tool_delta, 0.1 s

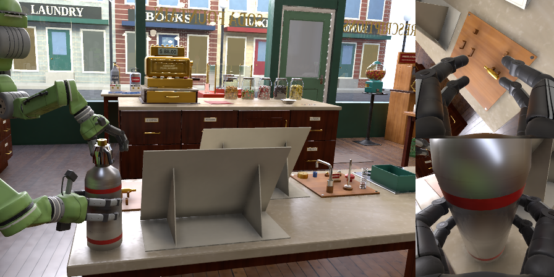R -270 383 922, 46 25 85, 88 0 -47, 86, tips 19 -52 147, 18 50 147, -18 49 147, -18 -52 147. L -298 316 1195, 57 81 14, -57 51 -64, 47, tips 19 32 147, 18 -31 146, -18 -32 147, -18 32 147. Base. Camera 493, 1 21 98, 100 -3 0

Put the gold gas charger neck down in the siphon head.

R500500500500500500485t499523499i501461494m501463494r501543494 L476494525505505446501i500500500m500499500r500500500 B500500500
